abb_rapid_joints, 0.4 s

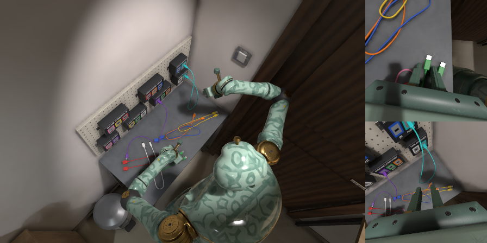R joints 103 68 -83 123 106 -105 97, 479 -322 1154, 49 -9 -87, -17 -98 0, 23. L joints 52 17 -86 94 72 -64 5, 361 -72 820, 1 -50 -86, -100 -3 0, 24. Torso joints 379. Base. Camera 103 288 2103, 29 -36 -89, -63 -77 11
T_ROB_R: MoveAbsJ [102.5,68.3,-83.2,122.9,105.9,-105.3,97.1], vmax, fine, tool0;
T_ROB_R: g_MoveTo 22.6;
T_ROB_L: MoveAbsJ [51.6,17.1,-85.7,94.2,71.9,-64.2,4.7], vmax, fine, tool0;
T_ROB_L: g_MoveTo 24.0;
Set_torso [378.5];
Set_base [0.0,0.0,0.0];

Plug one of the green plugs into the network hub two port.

T_ROB_R: MoveAbsJ [102.5,68.3,-83.2,122.9,105.9,-105.3,97.0], vmax, fine, tool0;
T_ROB_L: MoveAbsJ [51.0,16.8,-85.8,93.0,71.4,-63.3,3.7], vmax, fine, tool0;
Set_base [0.2,0.0,0.0];
